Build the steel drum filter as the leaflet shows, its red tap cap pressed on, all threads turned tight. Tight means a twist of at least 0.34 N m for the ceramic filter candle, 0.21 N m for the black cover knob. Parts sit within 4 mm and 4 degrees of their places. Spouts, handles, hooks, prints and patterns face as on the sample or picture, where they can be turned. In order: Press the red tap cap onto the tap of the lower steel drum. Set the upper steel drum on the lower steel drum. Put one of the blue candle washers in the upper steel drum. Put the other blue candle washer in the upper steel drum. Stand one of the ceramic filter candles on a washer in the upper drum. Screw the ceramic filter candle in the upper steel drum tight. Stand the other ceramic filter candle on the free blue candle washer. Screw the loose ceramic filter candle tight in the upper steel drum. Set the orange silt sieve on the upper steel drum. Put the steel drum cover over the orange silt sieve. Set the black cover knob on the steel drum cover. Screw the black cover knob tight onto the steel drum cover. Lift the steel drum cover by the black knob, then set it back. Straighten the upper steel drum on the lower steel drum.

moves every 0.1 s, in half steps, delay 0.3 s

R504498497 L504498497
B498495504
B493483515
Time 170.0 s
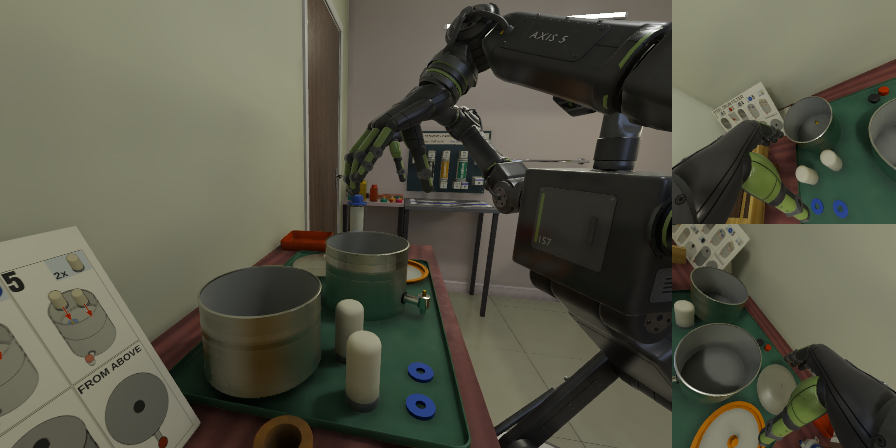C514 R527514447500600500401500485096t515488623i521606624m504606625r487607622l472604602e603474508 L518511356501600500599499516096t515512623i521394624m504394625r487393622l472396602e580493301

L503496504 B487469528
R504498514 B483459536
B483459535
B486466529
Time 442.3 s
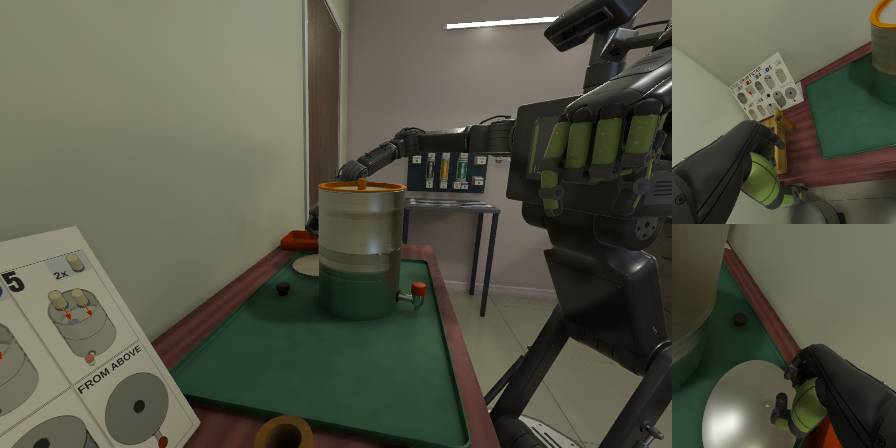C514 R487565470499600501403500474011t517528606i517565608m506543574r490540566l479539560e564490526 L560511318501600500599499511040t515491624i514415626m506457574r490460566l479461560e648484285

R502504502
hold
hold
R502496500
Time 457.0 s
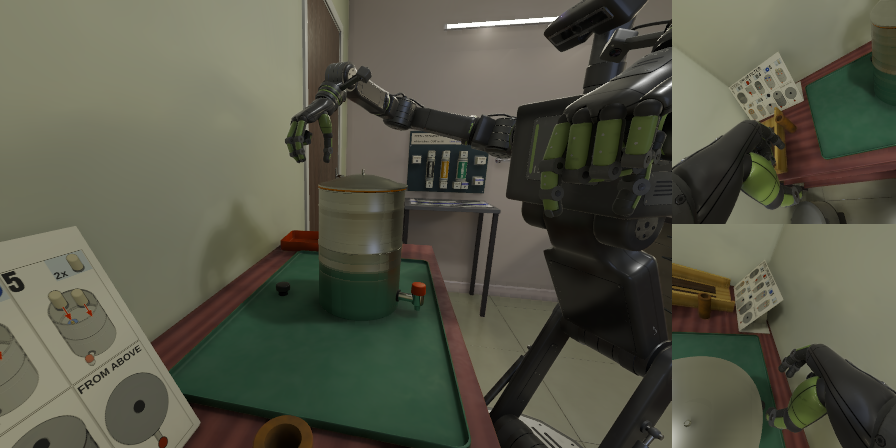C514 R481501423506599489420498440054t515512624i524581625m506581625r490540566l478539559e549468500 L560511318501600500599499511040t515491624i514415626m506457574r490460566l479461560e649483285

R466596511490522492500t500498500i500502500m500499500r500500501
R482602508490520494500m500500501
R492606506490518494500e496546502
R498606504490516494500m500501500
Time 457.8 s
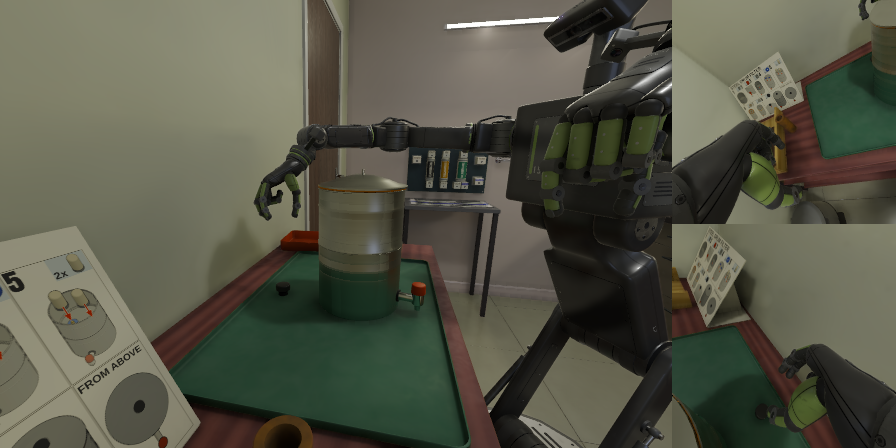C514 R464538426512595472406501465049t515515624i523579625m506579625r490540566l478539559e544485492 L560511318501600500599499511040t515491624i514415626m506457574r490460566l479461560e649483285

R502602504492516494500e501552478
R502584504494514496500e503542478
R504556502494510496500e501532480
R502530502
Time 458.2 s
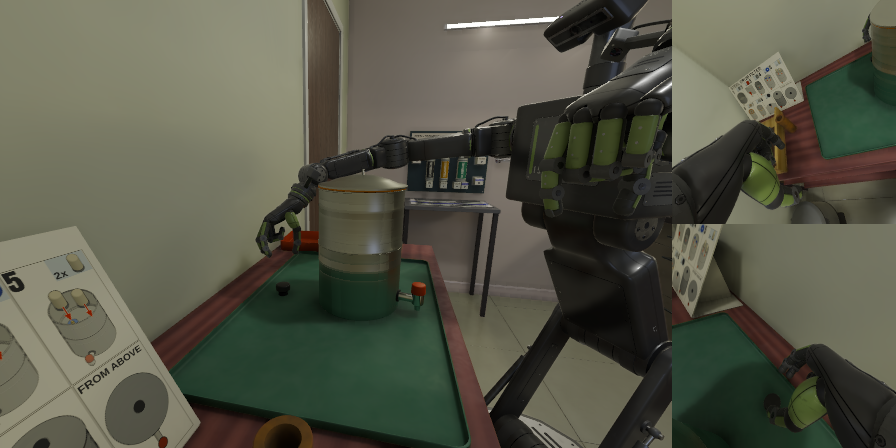C514 R464562426513592464403505476049t515515624i523579625m506579625r490540566l478539559e544498490 L560511318501600500599499511040t515491624i514415626m506457574r490460566l479461560e649483285

R502510500500502500500
hold
hold
hold
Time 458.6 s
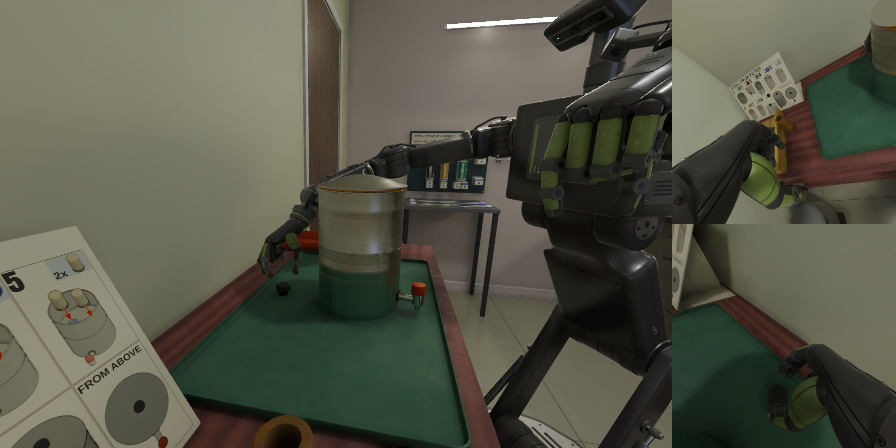C514 R464574426513591460402506481049t515515624i523579625m506579625r490540566l478539559e545505487 L560511318501600500599499511040t515491624i514415626m506457574r490460566l479461560e649483285

R502506502
R502516502
R502526500
R500530500
R502528500
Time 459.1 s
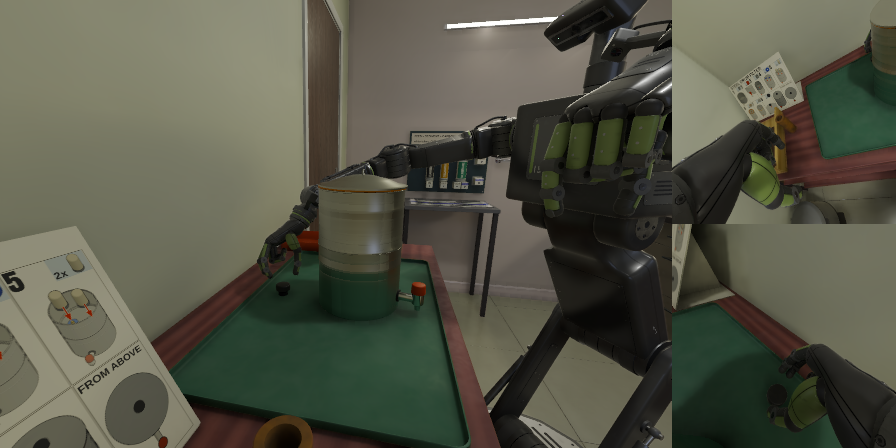C514 R464574426513591461402506482049t515515624i523579625m506579625r490540566l478539559e545505486 L560511318501600500599499511040t515491624i514415626m506457574r490460566l479461560e649483285

R502518502
R504508502
hold
R502498502
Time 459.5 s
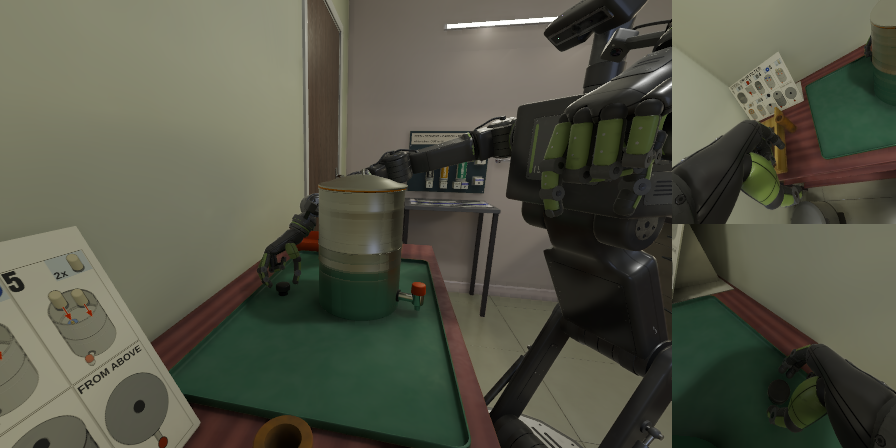C514 R464580426513591461402506482049t515515624i523579625m506579625r490540566l478539559e545510483 L560511318501600500599499511040t515491624i514415626m506457574r490460566l479461560e649483285

Rt500506500i500495500m500495500
Rt500512500i500489500m500489500
Rt500512500i500488500m500489500
Rt500501500i500500501m501500500
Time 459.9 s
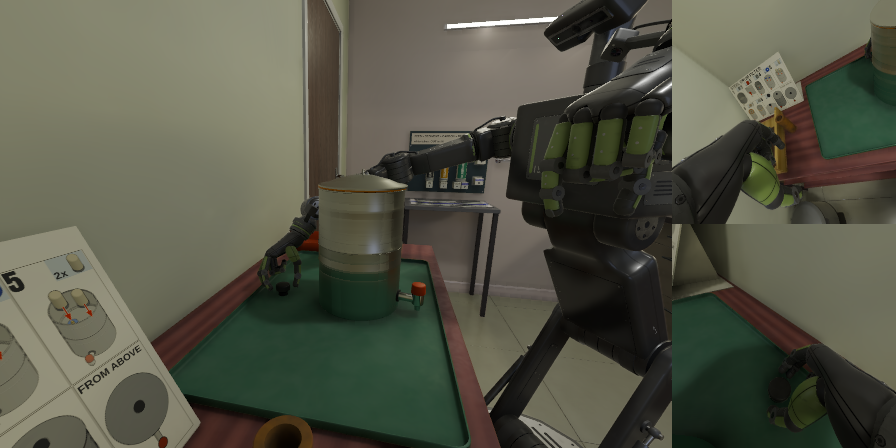C514 R464582426513591461402506482049t515515624i523579625m506579625r490540566l478539559e545511482 L560511318501600500599499510040t515491624i514415626m506457574r490460566l479461560e649483285

Rt500506498i500499499m500499499r500500498l501500499
Rt501515496i499495498m500495498r500500497l501500497
Rt502521494i499489497m499489497
Rt502519495i499489498r500500497
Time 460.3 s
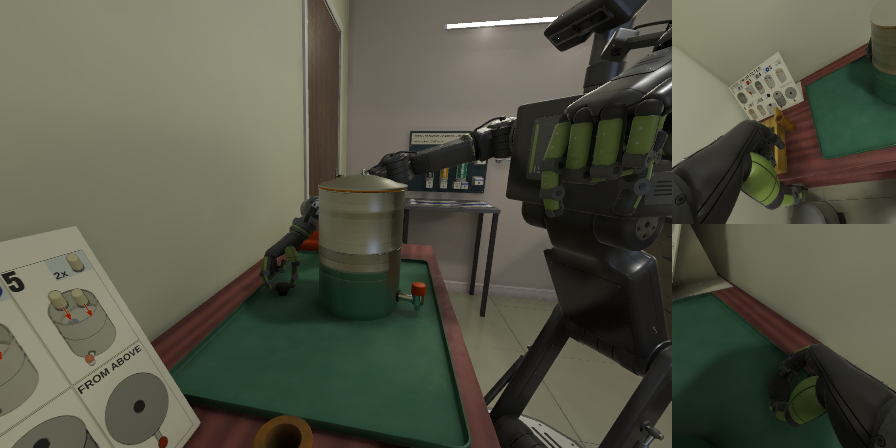C514 R464582426513591461402506482033t515522625i524571626m506571625r490540566l478539559e545511482 L560511318501600500599499511040t515491624i514415626m506457574r490460566l479461560e649483285

Rr500500497l501500498
Rl501501498
Rr500500497l500501498
Rr500500497l500500498
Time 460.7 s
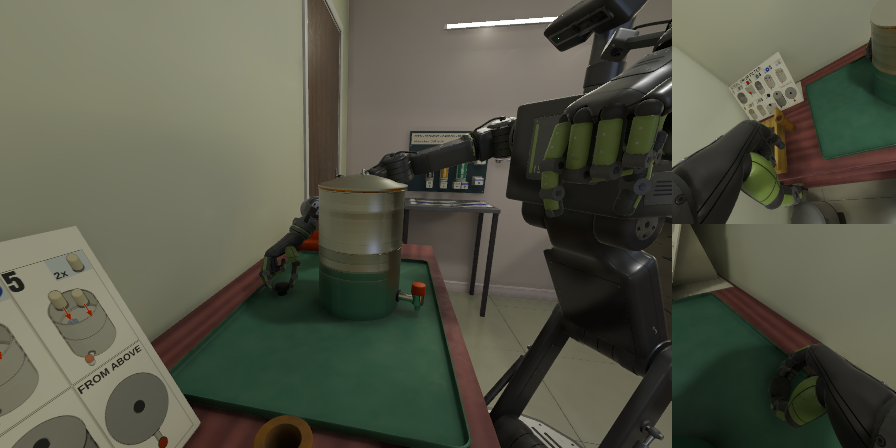C514 R464582426513591461402506482030t515526623i524571625m506570625r490540563l479539556e545511482 L560511318501600500599499511040t515491624i514415626m506457574r490460566l479461560e649483285

hold
Rt501519495r500501497l500501498
hold
hold
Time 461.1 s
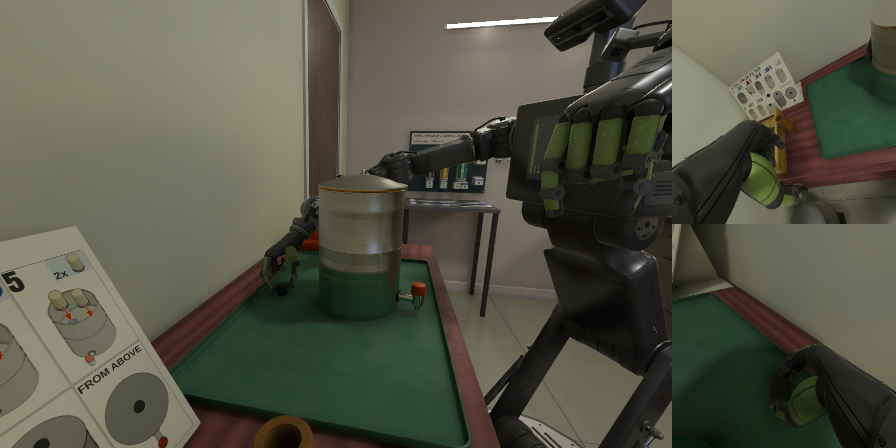C514 R464582426513591461402506482030t515525624i524570625m506570625r491540559l479540553e545511482 L560511318501600500599499511040t515491624i514415626m506457574r490460566l479461560e649483285

R504488502 L496498514502502502500t500489500i501510500
R504474502m500491497r499501499l500501499 L491496530502506506500
R502452502 L481494552502512510500t499489500i500511500
R504430500500496500500 L472494573502516512500t500491500i500513500
R508410502500488500500r500502499 L466494587502520514500t500491500i500513500
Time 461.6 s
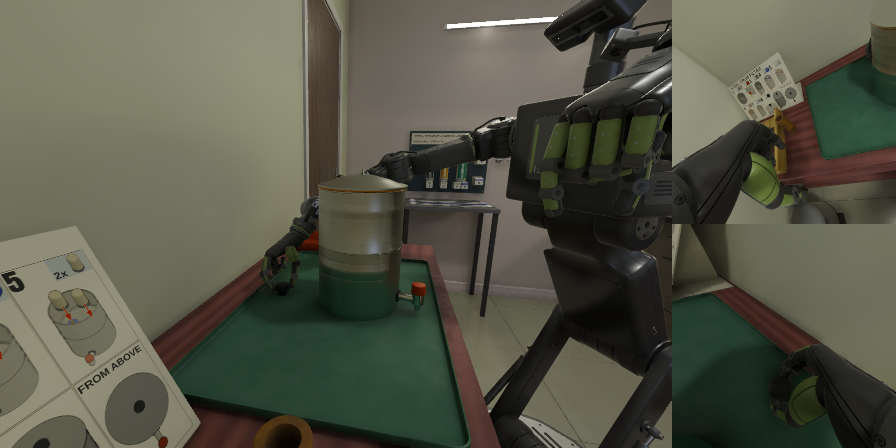C514 R464581426513591461402506482030t515525624i524570625m506570625r491541557l479541552e545511483 L560511319500600501599500510037t515489625i515417626m506457574r490460566l479461560e648483285

R514396500500480500500e497450526 L464494591504522518500t500490500i500507500
R516388498500476500500e494448518 L464494591504522518500t500497500i500503499
R518388496500476500500e496454512 L466496591504522518500t501490497i502513496m500500499r500500499l500500499e440500514
R518390496500476500500e498460506 L464496591504522518500t500497500i500503500m500500501r500500501l501500500e438500516
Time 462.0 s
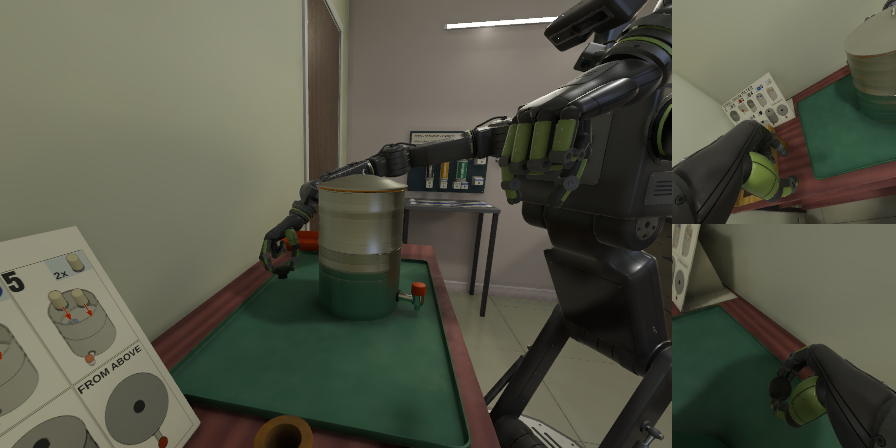C514 R464568426514591461403506478030t515525624i524570625m506570625r490542556l478542551e545503488 L554510333492600503600508499015t515475625i515433626m506457574r490460566l479461560e640483286

R518388496498476498500e498456498 L464492591504522518500t501490497i501509497m500500499r500500499l500500499
R518392498500476498500 L464496589504520516500t502481493i503517493m500500497r500500497l500500498
R520392497500476500500 L464496589504520516500t500498500i500502500m500499500r500499500l500500501
R524392495500474500500 L464494589504522518500t500495499i501505499m500500499r500499499l500500499
